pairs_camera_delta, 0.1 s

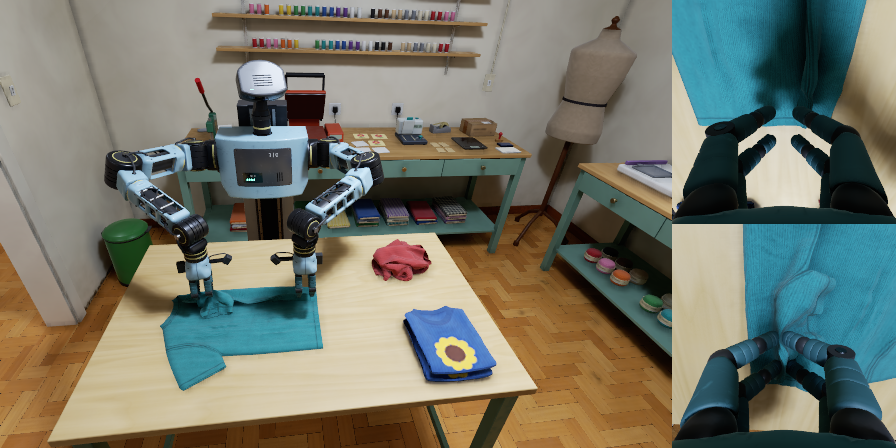R -384 203 1048, -3 85 52, 28 51 -81, 0, tips 18 -11 128, 19 5 127, -19 8 128, -19 -9 128. L -90 187 1041, -3 85 53, -13 -53 84, 16, tips 18 16 131, 19 -16 131, -19 -17 131, -19 16 131. Base. Camera 788, 4 -85 -53

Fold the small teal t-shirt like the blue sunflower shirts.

R: position x=-5 y=-10 z=+11 rotation rx=+0.1 ry=-1.3 rz=-0.8 thumb thumb_x=+0 thumb_y=+20 thumb_z=-11 index index_x=+0 index_y=-28 index_z=-20 middle middle_x=+0 middle_y=-30 middle_z=-22 ring ring_x=+0 ring_y=+31 ring_z=-22 | L: position x=+0 y=+0 z=+0 grip=+1 thumb thumb_x=+0 thumb_y=+0 thumb_z=+0 index index_x=+0 index_y=+0 index_z=+0 middle middle_x=+0 middle_y=+0 middle_z=+0 ring ring_x=+0 ring_y=+0 ring_z=+0 | base forward=+0 left=+0 turn_left=+0.0
